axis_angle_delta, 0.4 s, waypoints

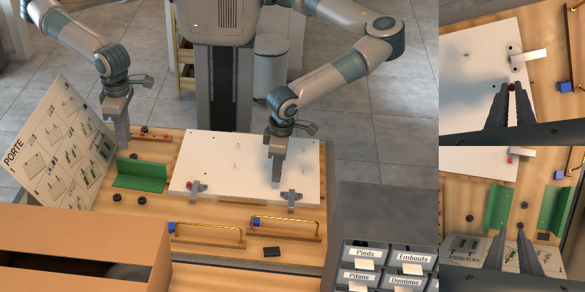R 656 -178 1012, 0 -1 -100, 100 0 0, 21. L 613 246 893, -1 -1 -100, 100 -8 -1, 12. Base. Camera 1726 241 1935, -76 -11 -65, -14 99 -1

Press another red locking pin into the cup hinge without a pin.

right rotation: 0.60 -0.40 0.69 0.9
left position: 1.3 2.4 -1.8; rotation: 0.15 -0.04 0.99 4.0; gripper: 0.0
base: 0.0 0.0 0.0
